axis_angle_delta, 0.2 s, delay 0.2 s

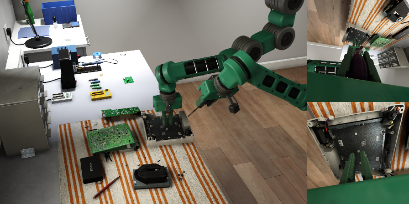R 529 -126 36, 0 0 -100, 100 0 0, 15. L 467 85 253, 22 -56 -80, 98 15 15, 29. Camera 870 1030 893, -20 -83 -53, -97 25 -2

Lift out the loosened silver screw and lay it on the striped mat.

right position: 0.0 0.0 0.0; rotation: 0.92 -0.35 -0.17 0.1
left position: -1.4 5.5 1.5; rotation: 0.04 -0.67 -0.74 43.6; gripper: 0.0
